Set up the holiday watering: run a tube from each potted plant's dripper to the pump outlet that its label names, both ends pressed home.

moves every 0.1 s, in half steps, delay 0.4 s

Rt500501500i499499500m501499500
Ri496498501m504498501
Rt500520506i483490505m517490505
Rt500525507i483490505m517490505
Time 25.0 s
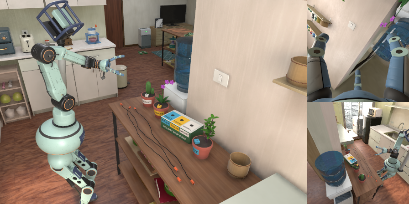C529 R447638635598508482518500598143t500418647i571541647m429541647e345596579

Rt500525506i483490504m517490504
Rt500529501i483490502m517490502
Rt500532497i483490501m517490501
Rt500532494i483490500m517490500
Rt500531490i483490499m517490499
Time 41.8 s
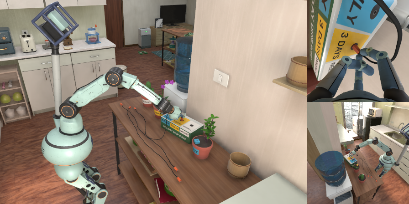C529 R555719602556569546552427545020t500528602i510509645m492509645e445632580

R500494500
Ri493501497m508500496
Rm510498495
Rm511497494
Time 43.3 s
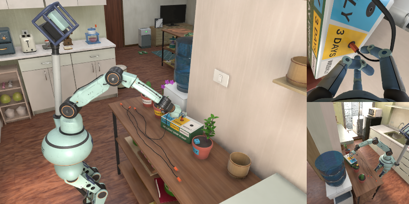C529 R555717602555570546552428546026t500528602i517507643m486506643e445631581

hold
Rt500500502
Rt500500502
hold
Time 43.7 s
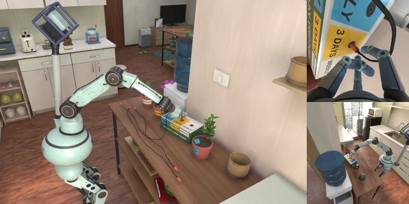C529 R555717602555570546552428546027t500528600i516508646m485509646e445631581

R498498498
R483490487
R469482475
R470480471493500497500
R479482473487498494500
R482480469478496492500
R480476459472494491500
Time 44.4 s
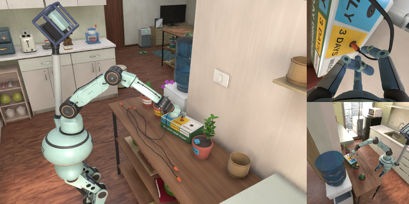C529 R553716600555570546552428546027t500528602i516508646m485509647e444630580

R481474453468494491500
R483474450466494490500
R487478450464494492500
R487482448460496495500
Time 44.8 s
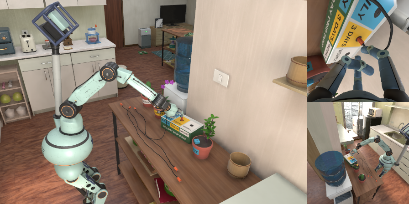C529 R548711593558572539548432555027t500528602i516508646m485509647e438623579

R489486449460496495500
R491488449461494497500
R491494447461496499500
R490498445462496501500
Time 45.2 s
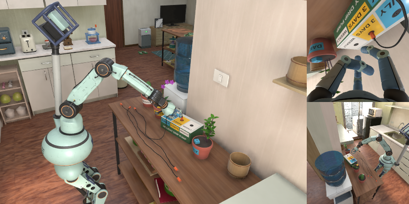C529 R545706582561576522541446574027t500528603i516508646m485509647e432617579

R493500446462496503500
R493504446463496507500
R494510446461496509500
R494514446461496509500
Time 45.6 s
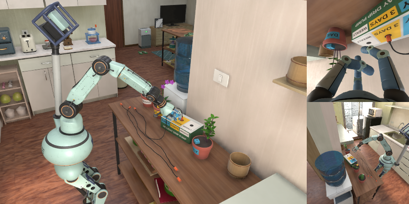C529 R543704571563578505537465586027t500528602i516508646m485509647e428614580

R496516444461496511500
R496518442464496515500
R496524444464496517500
R498528443465496520500
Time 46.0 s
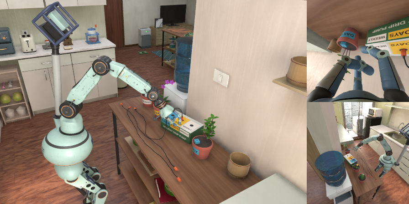C529 R541706558559579483534495594027t500528603i516508646m485509647e428614580

R498534445467496522500
R498538443470496526500
R496544446474496527500
R498548445477494529500
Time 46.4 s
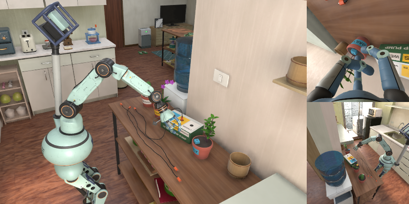C529 R540710545551578464529524593027t500528602i516508646m485509647e432617579

R499550447479494532500
R499554449482494534500
R497556452486496535500
R498558454488496535500
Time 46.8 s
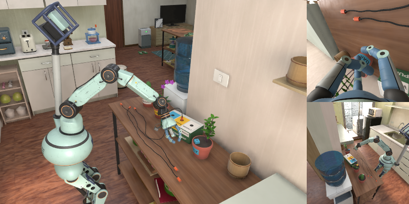C529 R539719533538578450518547586027t500528603i516508646m485509647e440625577

R499556460491496532500
R498550466495496529500
R500540476496496523500
R501530484497498517500
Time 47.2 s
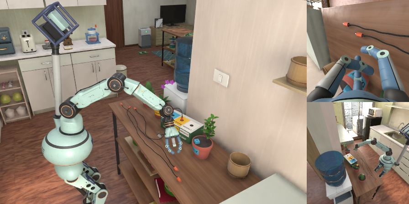C529 R538731521520578441501560580027t500528602i516508646m485509647e449638573

R501516492499498508500
hold
R500500500500500500500
hold
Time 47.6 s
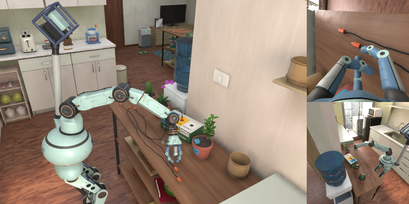C529 R537741514505579439486561578027t500528602i516508646m485509647e456653569

hold
hold
hold
R498512488
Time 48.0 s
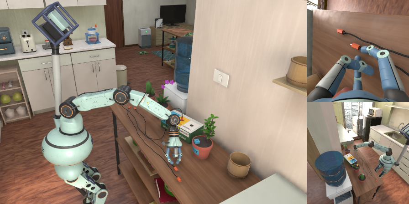C529 R537742514504579439484561578027t500528603i516508646m485509647e457657568

R496524478
R498526480
R500520490
R502512498
R500508500m499502502
